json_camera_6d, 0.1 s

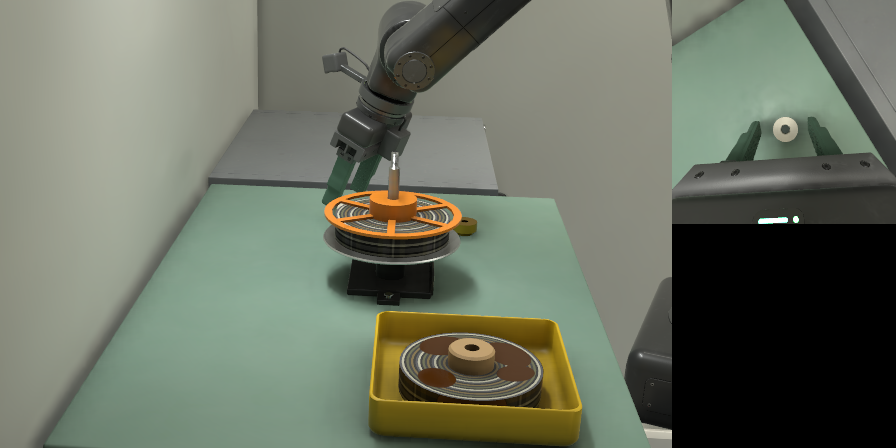R 14 -44 1311, -34 80 50, 52 -29 81, 62. Camera 441, 2 -94 -34
{"arm": {"position": [0.014, -0.044, 1.311], "rotation": [-0.787, -0.530, 0.315, 0.516, -0.285, 0.808], "gripper": 0.062}}

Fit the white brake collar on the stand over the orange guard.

{"arm": {"position": [0.013, -0.031, 1.316], "rotation": [-0.785, -0.533, 0.315, 0.516, -0.283, 0.808], "gripper": 0.055}}
